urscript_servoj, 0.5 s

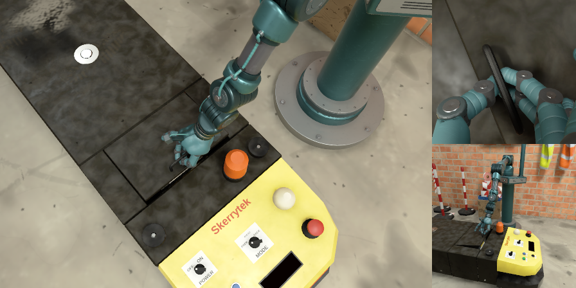R joints -42 97 63 7 -7 108, 584 453 353, 43 21 -88, 40 -91 -2, 0, tips 0 -9 144, 35 78 145, 12 3 145, -12 1 143, -35 79 144. Camera 482 829 1350, 0 -40 -92, -100 -6 3
servoj([-0.7362, 1.6925, 1.0947, 0.1307, -0.1270, 1.8818])
rq_move(255)
set_thumb([0.000, -0.009, 0.144])
set_index([0.035, 0.078, 0.145])
set_middle([0.012, 0.003, 0.145])
set_ring([-0.012, 0.001, 0.143])
set_little([-0.035, 0.079, 0.144])

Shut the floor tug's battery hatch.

servoj([-0.7710, 1.7677, 0.9953, 0.1911, -0.1037, 1.8941])
set_thumb([0.000, 0.010, 0.133])
set_middle([0.012, -0.007, 0.140])
set_ring([-0.012, -0.006, 0.140])
set_little([-0.035, 0.078, 0.145])
